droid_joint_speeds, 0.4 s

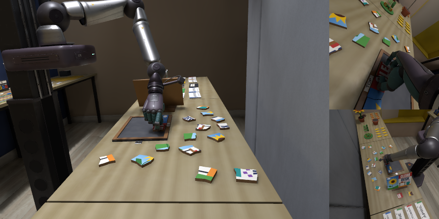R joints -41 82 -38 102 18 19 101, 448 -69 13, 0 0 -100, -3 -100 0, 24, tips 16 20 107, 17 73 108, 6 45 62, -10 43 56, -22 42 51. Torso joints 796. Base. Camera 580 -870 319, -13 95 -27, 99 11 -7

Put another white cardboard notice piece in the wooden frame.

[0.00, 0.01, 0.00, -0.01, 0.00, 0.00, 0.00, 0.73, -0.002, -0.022, 0.005, -0.004, 0.023, 0.006, 0.000, 0.000, 0.000, 0.000, 0.000, 0.000, 0.000, 0.000, 0.000, 0.000, 0.000, 0.000, 0.000]
